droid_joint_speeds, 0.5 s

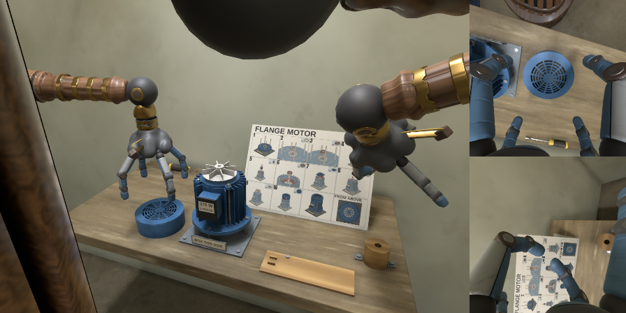R joints 77 98 -126 146 6 -77 -40, 581 -409 290, 77 -27 -57, -33 61 -72, 22, tips 0 -21 163, 146 0 158, 0 21 163, -146 0 157. L joints 60 74 -108 128 65 -86 42, 498 213 150, 1 0 -100, -87 49 -1, 175, tips 0 98 179, 97 0 179, 0 -97 179, -97 0 179. Torso joints 418. Base. Camera -138 -316 569, 85 35 -39, 37 -93 -2

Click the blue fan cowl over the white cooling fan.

[0.00, 0.00, 0.00, 0.00, 0.00, 0.00, 0.00, 0.89, 0.000, 0.000, 0.000, 0.000, 0.000, 0.000, 0.000, 0.000, 0.000, 0.000, 0.000, 0.000, 0.01, -0.11, -0.18, -0.14, -0.17, 0.12, -0.06, 0.10, 0.000, 0.000, 0.000, 0.000, 0.000, 0.000, 0.000, 0.000, 0.000, 0.000, 0.000, 0.000, -0.001, 0.000, 0.000, 0.002]
